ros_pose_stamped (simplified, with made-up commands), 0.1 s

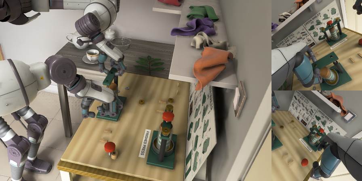R 687 -276 231, 2 1 -100, 93 37 2, 29, tips 24 24 134, 25 92 135, 8 54 93. L 624 35 215, 1 1 -100, -100 -4 -1, 14, tips 24 -34 133, 27 -80 136, 9 -56 79. Base. Camera 936 -907 841, -16 80 -58, 97 24 6
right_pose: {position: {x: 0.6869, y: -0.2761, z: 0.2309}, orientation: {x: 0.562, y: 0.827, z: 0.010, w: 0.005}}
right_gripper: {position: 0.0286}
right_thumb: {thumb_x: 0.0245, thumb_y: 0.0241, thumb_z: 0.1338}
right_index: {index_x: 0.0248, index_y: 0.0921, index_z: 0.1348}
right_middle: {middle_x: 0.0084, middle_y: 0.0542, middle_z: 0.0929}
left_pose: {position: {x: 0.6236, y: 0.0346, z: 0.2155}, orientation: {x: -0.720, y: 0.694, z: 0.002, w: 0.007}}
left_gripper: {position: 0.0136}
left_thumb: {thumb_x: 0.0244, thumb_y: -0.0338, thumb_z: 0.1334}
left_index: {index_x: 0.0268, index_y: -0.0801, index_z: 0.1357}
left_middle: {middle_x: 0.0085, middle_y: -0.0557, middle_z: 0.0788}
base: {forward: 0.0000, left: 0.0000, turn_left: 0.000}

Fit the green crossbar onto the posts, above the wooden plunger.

right_pose: {position: {x: 0.6869, y: -0.2759, z: 0.2306}, orientation: {x: 0.562, y: 0.827, z: 0.010, w: 0.005}}
right_thumb: {thumb_x: 0.0244, thumb_y: 0.0242, thumb_z: 0.1339}
right_index: {index_x: 0.0248, index_y: 0.0921, index_z: 0.1347}
right_middle: {middle_x: 0.0084, middle_y: 0.0542, middle_z: 0.0930}
left_pose: {position: {x: 0.6237, y: 0.0345, z: 0.2105}, orientation: {x: -0.723, y: 0.691, z: -0.004, w: 0.007}}
left_gripper: {position: 0.0000}
left_thumb: {thumb_x: 0.0265, thumb_y: -0.0503, thumb_z: 0.1266}
left_index: {index_x: 0.0295, index_y: -0.0622, index_z: 0.1269}
left_middle: {middle_x: 0.0086, middle_y: -0.0558, middle_z: 0.0788}
base: {forward: -0.0001, left: 0.0000, turn_left: 0.000}
